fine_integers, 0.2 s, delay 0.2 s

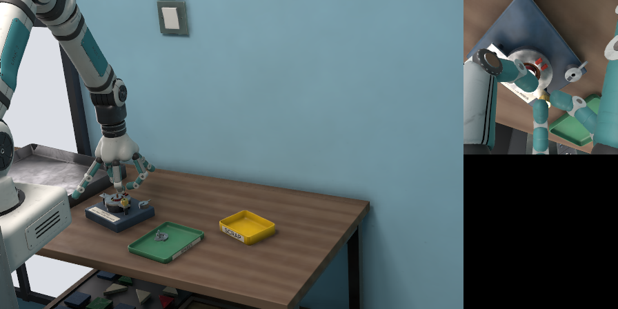R 573 42 79, 0 0 -100, -50 -87 0, 21, tips 0 -18 130, 108 -35 134, 11 15 130, -11 15 130, -111 -36 131. Camera -876 -909 852, 84 38 -38, 38 -92 -8
57337,4158,7897,-30347,8051,-62,2059,0,-1802,12995,10788,-3522,13365,1087,1476,13030,-1093,1497,13000,-11065,-3611,13124

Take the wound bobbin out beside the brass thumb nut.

56872,5780,8140,-30330,8066,0,2640,0,-2079,13208,11254,-3661,12920,1232,1684,13237,-1253,1680,13208,-11363,-3703,12825
